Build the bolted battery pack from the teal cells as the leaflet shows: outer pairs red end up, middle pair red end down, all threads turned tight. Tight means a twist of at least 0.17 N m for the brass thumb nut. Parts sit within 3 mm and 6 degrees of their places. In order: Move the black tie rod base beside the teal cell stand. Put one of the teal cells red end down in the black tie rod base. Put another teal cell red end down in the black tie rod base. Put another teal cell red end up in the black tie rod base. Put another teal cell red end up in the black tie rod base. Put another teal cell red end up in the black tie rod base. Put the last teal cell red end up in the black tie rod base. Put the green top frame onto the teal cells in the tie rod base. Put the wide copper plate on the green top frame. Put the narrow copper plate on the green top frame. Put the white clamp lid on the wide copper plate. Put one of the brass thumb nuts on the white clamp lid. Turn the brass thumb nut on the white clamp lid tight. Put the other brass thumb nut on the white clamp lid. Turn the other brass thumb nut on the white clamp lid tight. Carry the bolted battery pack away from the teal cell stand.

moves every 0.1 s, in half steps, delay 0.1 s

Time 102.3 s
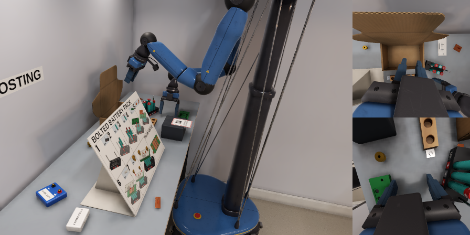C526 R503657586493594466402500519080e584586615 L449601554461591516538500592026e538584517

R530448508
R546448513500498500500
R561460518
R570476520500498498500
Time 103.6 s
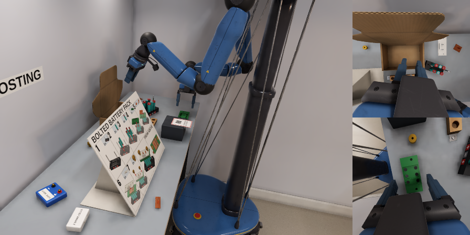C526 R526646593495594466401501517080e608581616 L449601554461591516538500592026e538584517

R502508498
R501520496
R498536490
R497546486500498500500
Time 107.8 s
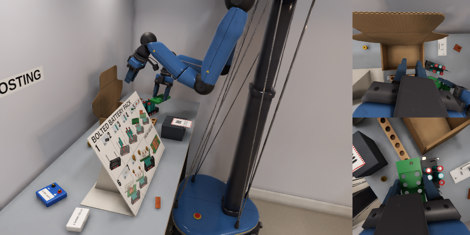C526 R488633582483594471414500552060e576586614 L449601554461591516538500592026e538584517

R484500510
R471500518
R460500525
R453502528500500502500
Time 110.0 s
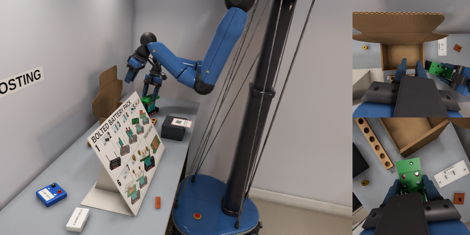C526 R472638592482594471414500552060e562585614 L449601554461591516538500592026e538584517

R502510500
R502510500
R500510500
R500508500
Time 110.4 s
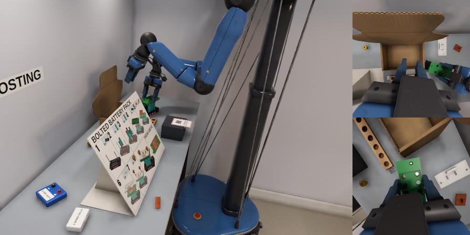C526 R472640592482594471414500552060e562585614 L449601554461591516538500592026e538584517

R500506500
hold
hold
R500502502500500500514
hold
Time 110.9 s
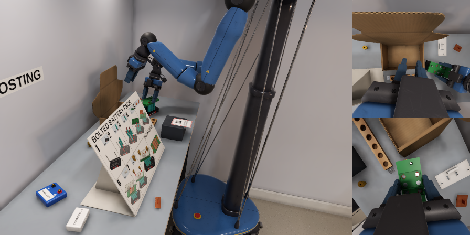C526 R472642592482594471414500552060e562585614 L449601554461590516538500592026e538584517

hold
hold
hold
hold
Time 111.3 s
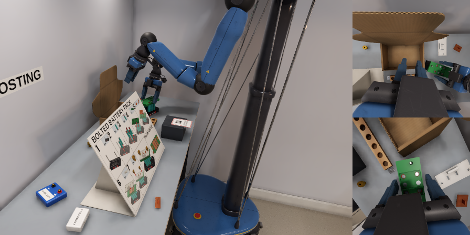C526 R472642592482594471414500552074e562585614 L449601554461591516538500592026e538584517

R502498498
R502490498
R500482502
R498472509
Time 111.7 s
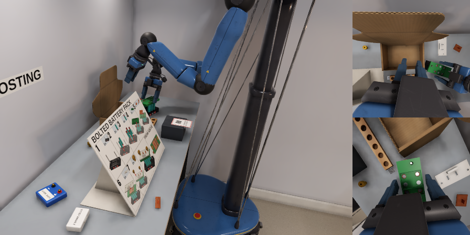C526 R472641592482594471414500552074e562585614 L449601554461591516538500592026e538584517

R493462518498502500500
R485460536498504502500
R479466555498504502500
R473476575496506501500
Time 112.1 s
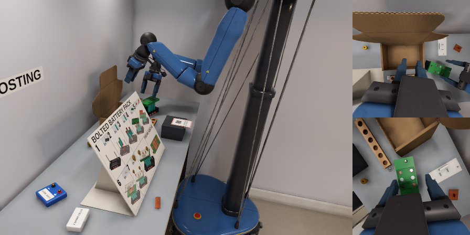C526 R470633598480593470415499553074e561585614 L449601554461590516538500592026e538584517

R467488589496508501500
R465500595496508503500
R465508597496508503500
R467514595498508502500
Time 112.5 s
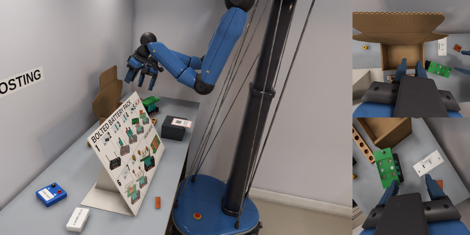C526 R462631617478592468418500558074e554583619 L449601554461591516538500592026e538584517

R466520593498510502500
R469530586498508502500
R471538578498508502500
R478546562
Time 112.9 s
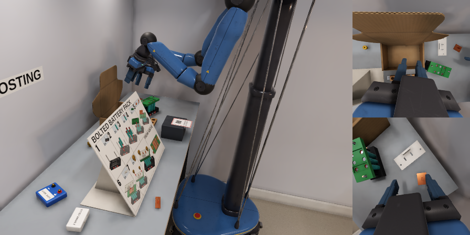C526 R455637637475591468422500563074e545579626 L449601554461590516538500592026e538584517

R485548544498504500500
R491540524
R496526511502502502500
R501512504
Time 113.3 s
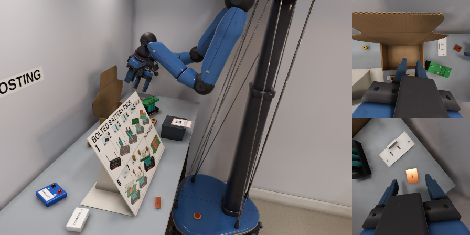C526 R452646645474591467424501564074e539575632 L449601555461591516538500592026e538584517

R502504500
hold
hold
hold
R498508498500500500460
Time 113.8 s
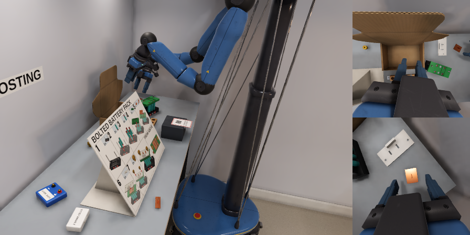C526 R452647645473591468424500565074e539575632 L449601554461590516538500592026e538584517

R497516495500500500460
R494528489500502500460
R491536486
R491536486500500500461
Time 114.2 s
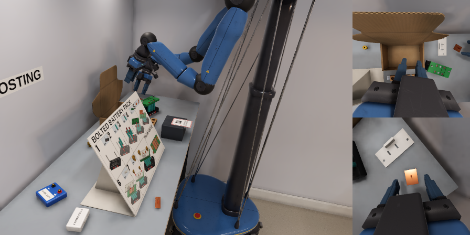C526 R451651644473591468424500565061e537575632 L449601554461591516538500592026e538584517

R492530489
R494520493
R495512497
hold
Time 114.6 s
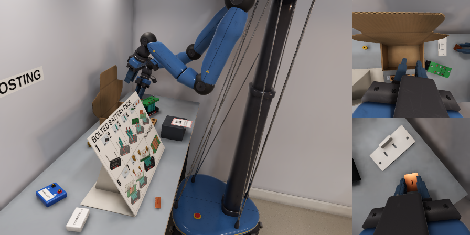C526 R449658642473591468424500565023e533572633 L449601554461591516538500592026e538584517

hold
R502500498
hold
hold
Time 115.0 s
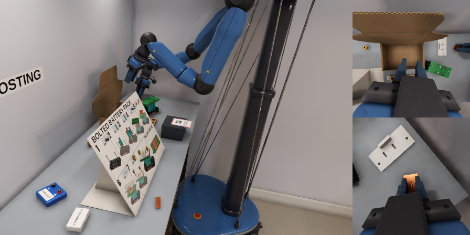C526 R449659641473591468424500565022e532572633 L449601554461591516538500592026e538584517

hold
hold
R500500500500500500478
hold
R500498500
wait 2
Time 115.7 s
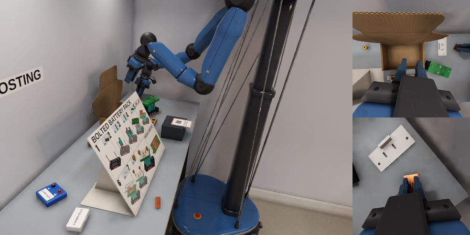C526 R449659641473591468424500565008e532572633 L449601554461591516538500592026e538584517

hold
R502494500
R502484500
R501466496500504500500
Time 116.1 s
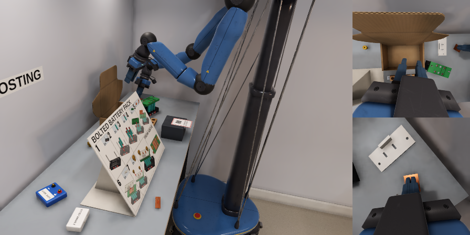C526 R449658641473591468424500565002e532572633 L449601554461591516538500592026e538584517

R503444487500512500500
R510428471500522500500
R516420458500532500500
R520418447498542500500
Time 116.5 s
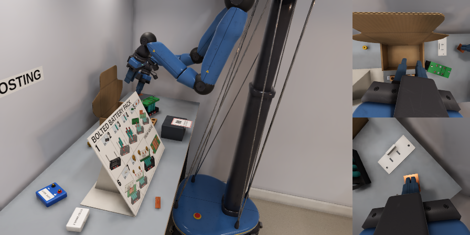C526 R450647638470591471431500572002e541577628 L449601555461591516538500592026e538584517

R523422434498552500500
R527430425500560500500
R530444420500564500500
R532458420498564500500
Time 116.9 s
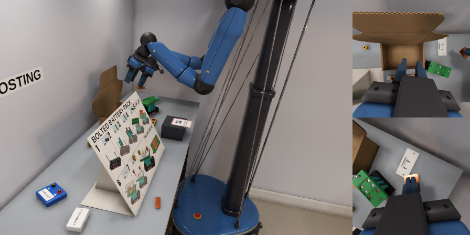C526 R455630625461591484462500593002e556583619 L449601554461591516538500592026e538584517

R532472420498566500500
R532488420500566500500
R533506422500564498500
R530520426498560500500
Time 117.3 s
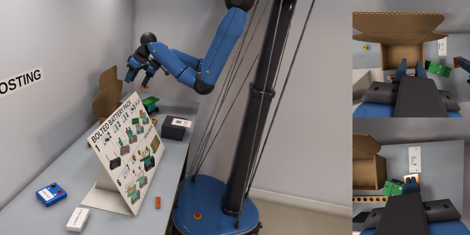C526 R463624607458591505511500599002e565585613 L449601554461591516538500592026e538584517

R526534439498550500500
R521540455498538500500
R513536473498524500500
R507530486500512498500
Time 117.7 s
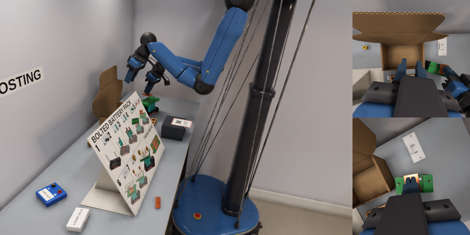C526 R468631594463591520547500588002e565585610 L449601554461591516538500592026e538584517

R503520495
R500510498
R500504500
hold
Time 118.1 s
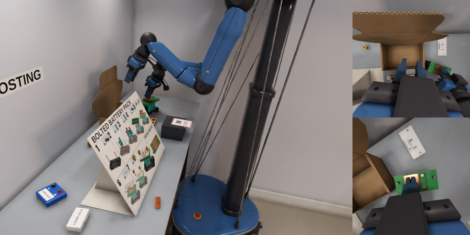C526 R469636592465591522552500586002e564585609 L449601554461591516538500592026e538584517

hold
hold
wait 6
R500502500
R500504500500500502500
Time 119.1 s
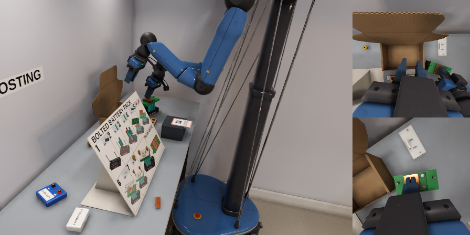C526 R469636592465591521552500586002e564585609 L449601554461591516538500592026e538584517

R500506500
R500508498
R500508498498500500500
R500506500
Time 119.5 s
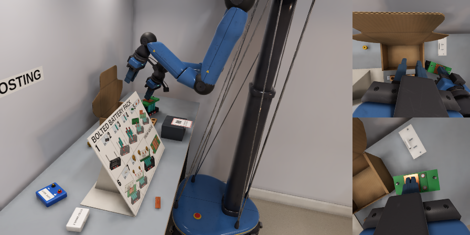C526 R469637592464591522552500586002e564585609 L449601554461591516538500592026e538584517

R502506502
R500500500
R498494500
hold
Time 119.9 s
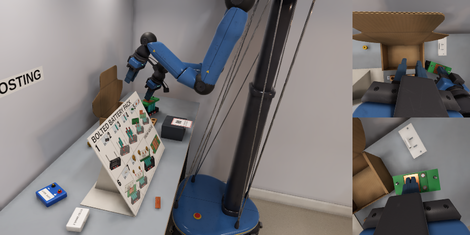C526 R469638592464591521551501586002e565585609 L449601554461590516538500592026e538584517

hold
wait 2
R500500500
R502502500
R502504500502500500500
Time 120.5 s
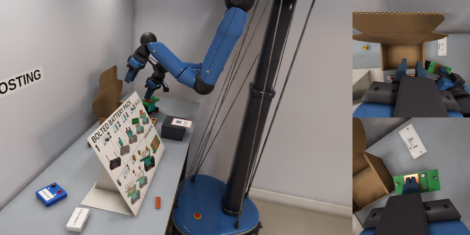C526 R469638592464591521552501586002e565585609 L449601554461590516538500592026e538584517

R500506502
hold
R500502500500502502500
hold
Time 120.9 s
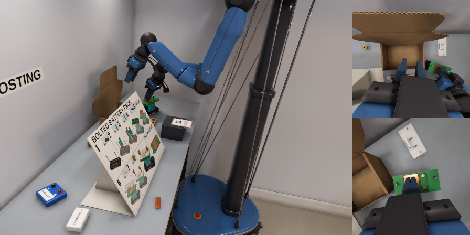C526 R469638592464591522552500586002e564585609 L449601554461590516538500592026e538584517

R500502500500500500500
hold
hold
R500500500
hold
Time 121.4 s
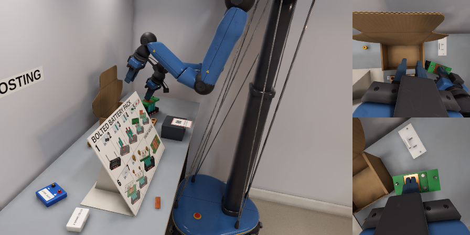C526 R469638592464591522552500585002e565585609 L449601554461591516538500592026e538584517

hold
hold
R500500500500500500512 L500500500500500500496
hold
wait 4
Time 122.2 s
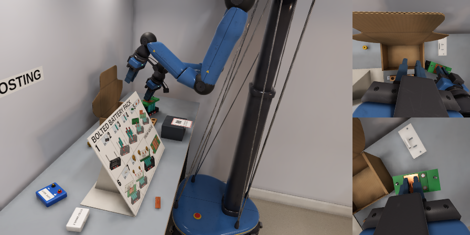C526 R469638592464591522552500585014e565585609 L449601554461591516538500592022e538584517

L502498498
R500498500 L501490487500498502500
R500494500 L503480473502494502500
R500488500 L506468450503488504500
R502480500 L509458427503480505500
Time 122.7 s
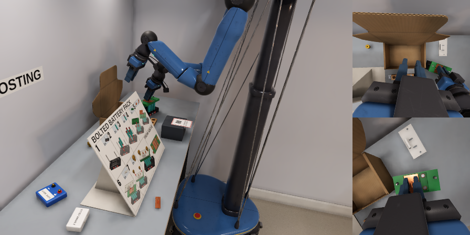C526 R469638592464591522552500585014e565585609 L449598550459590516535500594022e538584516

R502474500 L517450405506472507500
R502472500 L522448389506466509500
R500468500 L526456380504460511500
R500464502 L530468377503456514500
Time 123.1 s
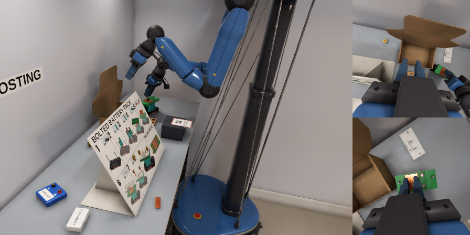C526 R469632592464591522552500585014e565585609 L453588528451587509514497599022e544585512

R501458506 L531480375505452515500
R502456508500498500500 L535492374505450513500
R505458513500494500500 L539506373504448511500
R508462521500494500500 L539518373506446509500
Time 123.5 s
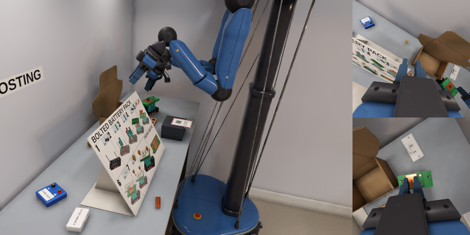C526 R470623593463591521551501586014e564585609 L461584501442581493479493597022e556586509

R510468531500492500500 L542530377505442503500
R510474539502488500500 L545542380504440499500
R513478542502486500500 L547554382501440496500
R514480546500486500500 L548562386501440494500
